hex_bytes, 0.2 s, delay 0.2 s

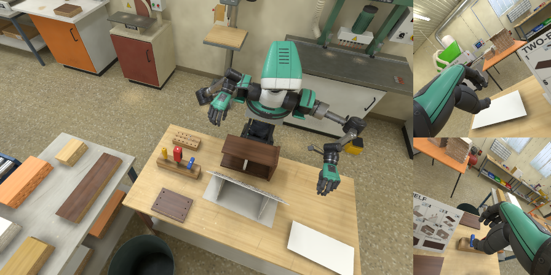R 92 763 679, -2 98 -22, -56 -19 -81, 42, tips 15 18 124, 21 75 125, 4 75 125, -13 76 122, -28 78 109. L 576 946 405, -19 83 -52, 24 56 80, 24, tips 15 -27 124, 23 -65 126, 6 -66 125, -10 -40 66, -21 -39 60. Base. Camera 1209, 2 80 60, 100 -3 0

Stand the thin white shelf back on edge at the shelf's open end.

8008008008008008008FC80080080080080080080080080080080080080080080063B7769608B084384BEED80281C8097FD7FE80A8007F580B80080080C80C80A806800800800
